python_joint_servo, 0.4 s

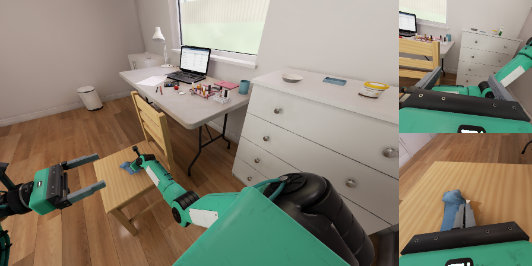R joints 37 -13 9 50 14 -37 143, 847 -81 467, 75 32 -58, 39 -92 0, 2. L joints 30 20 -18 117 -81 70 -39, 496 23 852, -3 -100 -8, -100 3 -2, 110. Torso joints 374. Camera 121 -54 1178, 60 -50 -62, -64 -77 0
right.servo_j([0.645, -0.223, 0.149, 0.871, 0.242, -0.645, 2.503])
right.gripper.move(0.002)
left.servo_j([0.526, 0.356, -0.323, 2.050, -1.406, 1.215, -0.676])
left.gripper.move(0.110)
torso.move(0.374)

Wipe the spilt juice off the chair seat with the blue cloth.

right.servo_j([0.573, -0.219, 0.139, 0.994, 0.235, -0.696, 2.523])
right.gripper.move(0.000)
